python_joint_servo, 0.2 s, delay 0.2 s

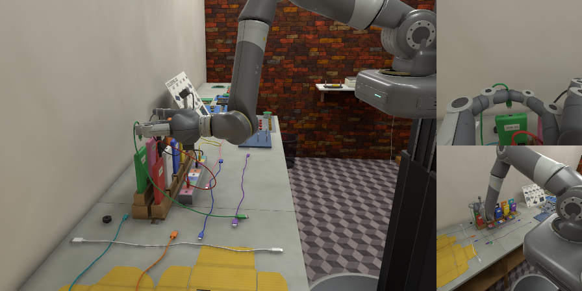R joints 6 63 19 109 42 -97 108, 796 45 1062, 99 -16 -6, -17 -98 -14, 0, tips 0 -13 158, 30 121 160, 0 7 161, -30 126 155. Torso joints 911. Base. Camera 583 951 1338, 0 -94 -34, -100 1 -1
arm.servo_j([0.112, 1.095, 0.337, 1.895, 0.730, -1.687, 1.892])
arm.gripper.move(0.000)
arm.move_thumb(0.000, -0.013, 0.158)
arm.move_index(0.030, 0.121, 0.160)
arm.move_middle(0.000, 0.007, 0.161)
arm.move_ring(-0.030, 0.126, 0.155)
torso.move(0.911)
base.move(0.000, 0.000, 0.000)

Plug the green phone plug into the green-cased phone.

arm.servo_j([0.110, 1.125, 0.332, 1.868, 0.727, -1.691, 1.893])
arm.move_thumb(0.000, -0.007, 0.154)
arm.move_index(0.030, 0.125, 0.156)
arm.move_middle(0.000, -0.004, 0.154)
arm.move_ring(-0.030, 0.126, 0.156)
